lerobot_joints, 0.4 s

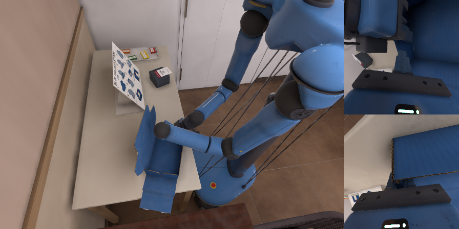R joints -46 -5 100 -26 -78 58, 415 -3 34, 51 -10 -85, 18 98 0, 14. L joints -14 8 94 33 -98 -15, 451 2 88, -10 -53 -85, 55 68 -49, 0. Torso joints 715. Base. Camera 455 564 1002, -3 -59 -80, -100 2 3
{"right_j1.pos": -46.2, "right_j2.pos": -5.3, "right_j3.pos": 100.0, "right_j4.pos": -26.4, "right_j5.pos": -77.7, "right_j6.pos": 58.4, "right_grip.pos": 15, "left_j1.pos": -13.9, "left_j2.pos": 8.2, "left_j3.pos": 93.9, "left_j4.pos": 32.6, "left_j5.pos": -98.4, "left_j6.pos": -15.0, "left_grip.pos": 0, "t1.pos": 715.2, "forward.pos": 0.0, "left.pos": 0.0, "turn_left.pos": 0.0}

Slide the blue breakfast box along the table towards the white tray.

{"right_j1.pos": -46.2, "right_j2.pos": -5.2, "right_j3.pos": 100.3, "right_j4.pos": -26.1, "right_j5.pos": -78.4, "right_j6.pos": 58.1, "right_grip.pos": 4, "left_j1.pos": -14.3, "left_j2.pos": 8.2, "left_j3.pos": 95.7, "left_j4.pos": 31.5, "left_j5.pos": -100.0, "left_j6.pos": -13.5, "left_grip.pos": 0, "t1.pos": 714.5, "forward.pos": 0.0, "left.pos": 0.0, "turn_left.pos": 0.0}
